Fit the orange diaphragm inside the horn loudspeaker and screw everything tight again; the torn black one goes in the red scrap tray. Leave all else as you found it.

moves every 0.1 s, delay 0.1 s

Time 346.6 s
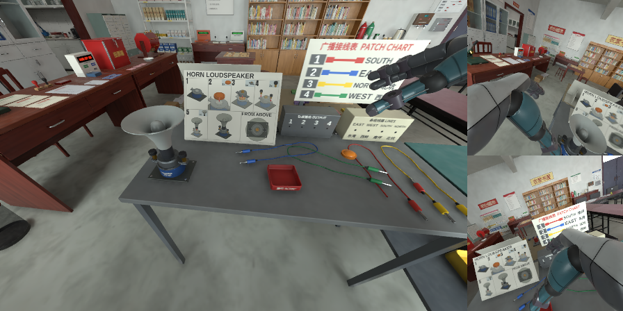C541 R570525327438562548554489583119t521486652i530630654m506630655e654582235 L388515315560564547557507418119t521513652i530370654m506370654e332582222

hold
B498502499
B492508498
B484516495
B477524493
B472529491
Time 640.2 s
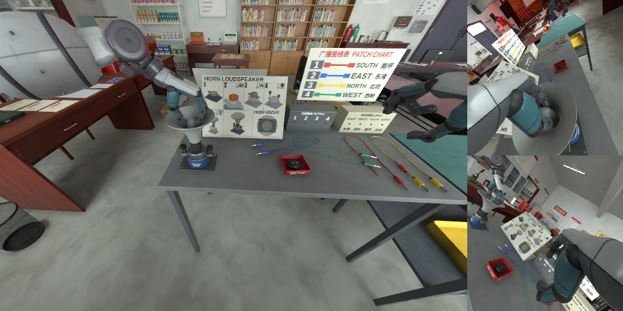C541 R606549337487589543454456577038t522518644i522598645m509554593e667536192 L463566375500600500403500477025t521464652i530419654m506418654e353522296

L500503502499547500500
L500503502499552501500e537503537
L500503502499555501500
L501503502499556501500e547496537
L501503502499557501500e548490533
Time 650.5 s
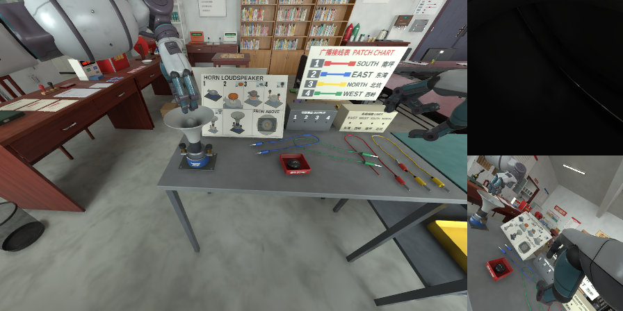C541 R605548336487589543455456577038t522518644i522598645m509554593e667536191 L458549374499600505439495579051t521478653i530406655m506406654e374513314

L459490481515465495500e436508437
L459491481515466494500e441515434
L464492483514470493500e451516437
L470493486512474492500e461517443
L475495489510479493500e471517453
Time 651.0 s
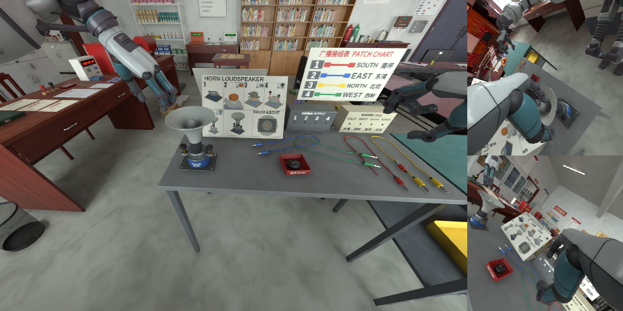C541 R606548336487589543454456577038t522518644i522598645m509554593e667536191 L438544367496595529405487529061t522483653i530401655m506401654e344518284

L480496491508484494500e478515461
L485497493506488495500
L490498495504492496500
L495499498
hold
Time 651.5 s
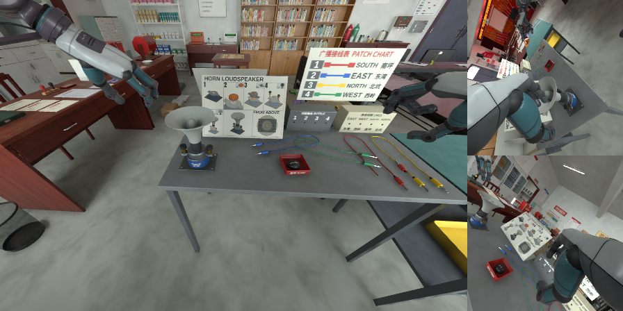C541 R606549336487589543454456577038t522518644i522598645m509554593e667536191 L428542363495591541400495499061t522483653i530401655m506401654e333525266

L501500501500500500500
hold
hold
hold
hold
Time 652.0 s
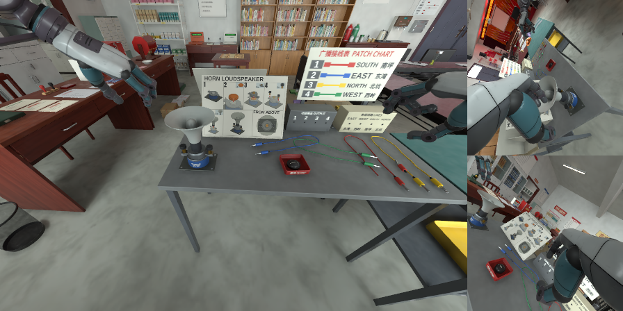C541 R606549336487589543454456577038t522518644i522598645m509554593e667536191 L428542363496591541400496498061t522483653i530401655m506401654e333525265

hold
hold
hold
hold
hold
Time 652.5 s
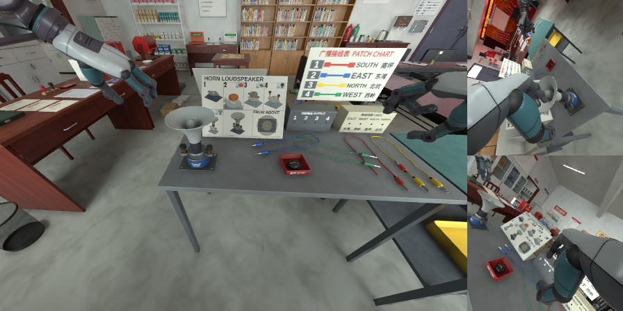C541 R606549336487589543454456577038t522518644i522598645m509554593e667536191 L428542363496591541400496498061t522483653i530401655m506401654e333525265

done
